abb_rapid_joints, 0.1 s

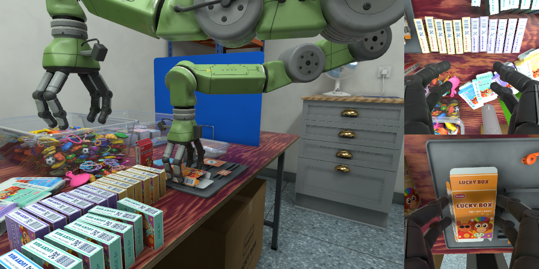R joints -37 11 47 31 145 108 -88, 480 98 29, 0 -1 -100, 1 -100 1, 68, tips 18 -42 147, 18 42 146, -18 42 147, -18 -42 146. L joints 17 10 67 34 56 -143 -50, 561 344 199, 0 0 -100, -1 100 0, 64, tips 19 40 147, 18 -40 147, -18 -40 147, -18 40 146. Torso joints 662. Base. Camera 98 622 269, 52 -83 -20, -85 -53 1
T_ROB_R: MoveAbsJ [-36.8,10.5,47.3,31.1,144.8,108.1,-88.5], vmax, fine, tool0;
T_ROB_R: g_MoveTo 67.5;
T_ROB_R: Set_thumb [18.2,-41.8,146.8];
T_ROB_R: Set_index [18.4,41.8,146.4];
T_ROB_R: Set_middle [-18.4,42.1,146.5];
T_ROB_R: Set_ring [-18.4,-41.9,146.3];
T_ROB_L: MoveAbsJ [17.0,10.1,66.6,33.8,56.3,-142.7,-50.5], vmax, fine, tool0;
T_ROB_L: g_MoveTo 63.6;
T_ROB_L: Set_thumb [18.8,39.7,146.8];
T_ROB_L: Set_index [18.4,-39.9,146.6];
T_ROB_L: Set_middle [-18.4,-39.6,146.5];
T_ROB_L: Set_ring [-18.4,39.7,146.4];
Set_torso [662.4];
Set_base [0.0,0.0,0.0];

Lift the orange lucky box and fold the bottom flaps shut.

T_ROB_R: MoveAbsJ [-36.8,10.6,47.2,31.0,144.9,108.1,-88.4], vmax, fine, tool0;
T_ROB_R: g_MoveTo 59.4;
T_ROB_R: Set_thumb [18.2,-36.8,146.8];
T_ROB_R: Set_index [18.4,36.8,146.4];
T_ROB_R: Set_middle [-18.4,37.1,146.5];
T_ROB_R: Set_ring [-18.4,-36.9,146.3];
T_ROB_L: g_MoveTo 64.1;
T_ROB_L: Set_thumb [18.8,39.9,146.8];
T_ROB_L: Set_index [18.4,-40.2,146.6];
T_ROB_L: Set_middle [-18.4,-39.9,146.5];
T_ROB_L: Set_ring [-18.4,40.0,146.5];
Set_base [-0.1,0.0,0.0];
